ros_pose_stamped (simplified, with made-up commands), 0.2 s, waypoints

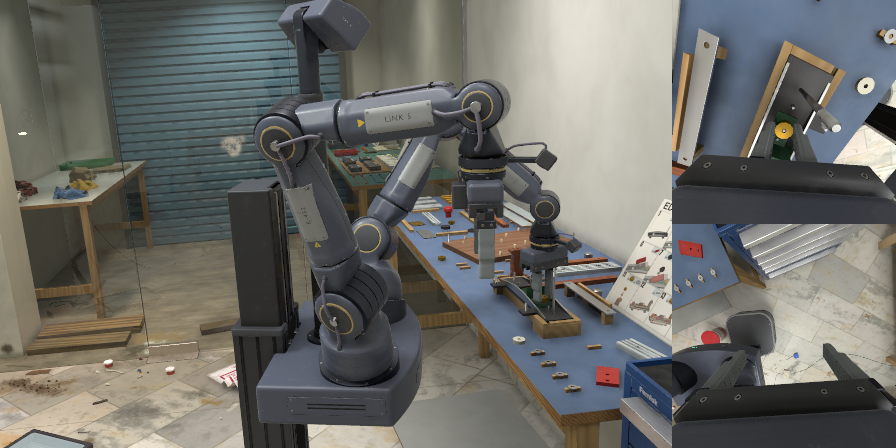R 289 -369 1213, 0 0 -100, 0 -100 0, 110. L 470 237 927, 0 0 -100, -83 -56 0, 25. Base. Camera 228 -1295 1499, -16 96 -24, 99 15 -6
right_pose: {position: {x: 0.2886, y: -0.3693, z: 1.2128}, orientation: {x: -1.000, y: 0.000, z: 0.001, w: 0.000}}
right_gripper: {position: 0.1100}
left_pose: {position: {x: 0.4702, y: 0.2368, z: 0.9273}, orientation: {x: 0.883, y: -0.469, z: -0.002, w: 0.000}}
left_gripper: {position: 0.0249}
base: {forward: 0.0000, left: 0.0000, turn_left: 0.000}

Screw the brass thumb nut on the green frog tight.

right_pose: {position: {x: 0.2887, y: -0.3693, z: 1.2129}, orientation: {x: -1.000, y: 0.000, z: 0.001, w: 0.000}}
left_pose: {position: {x: 0.4704, y: 0.2361, z: 0.9277}, orientation: {x: 0.738, y: -0.675, z: 0.002, w: 0.001}}
left_gripper: {position: 0.0192}
base: {forward: 0.0002, left: -0.0001, turn_left: 0.000}
